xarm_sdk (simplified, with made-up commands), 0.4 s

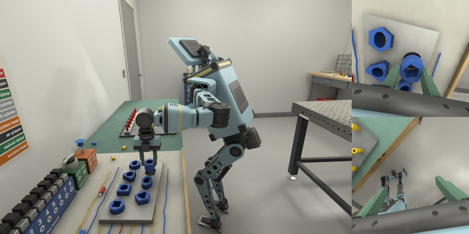R 307 -303 331, 0 0 -100, 0 -100 0, 110. L 94 702 68, 0 0 -100, -89 -45 -1, 43. Base. Camera -381 1263 528, 48 -81 -33, -87 -49 -4
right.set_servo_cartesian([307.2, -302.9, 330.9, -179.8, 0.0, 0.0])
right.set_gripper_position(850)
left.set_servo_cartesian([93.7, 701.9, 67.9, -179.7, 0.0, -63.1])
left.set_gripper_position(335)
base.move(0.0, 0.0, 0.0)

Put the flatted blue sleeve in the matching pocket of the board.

right.set_servo_cartesian([307.2, -302.8, 331.1, -179.8, 0.0, 0.0])
left.set_servo_cartesian([94.4, 701.8, 50.1, -179.6, 0.0, -63.1])
left.set_gripper_position(258)
base.move(-0.1, 0.2, 0.0)
